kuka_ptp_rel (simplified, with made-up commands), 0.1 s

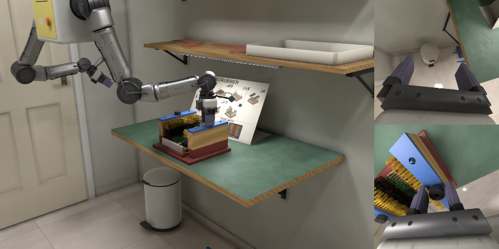R joints 10 12 43 87 2 -102 160, 358 -555 158, 0 0 -100, -40 -92 0, 40. L joints -33 13 10 126 -143 48 -28, 318 288 205, 72 -26 -65, -34 -94 0, 92. Torso joints 607. Base. Camera -617 -1698 638, 57 76 -31, 79 -61 -3

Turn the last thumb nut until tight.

R: PTP_REL {A1 -1.38, A2 1.59, A3 -2.14, A4 0.03, A5 2.72, A6 0.23, A7 -7.63}
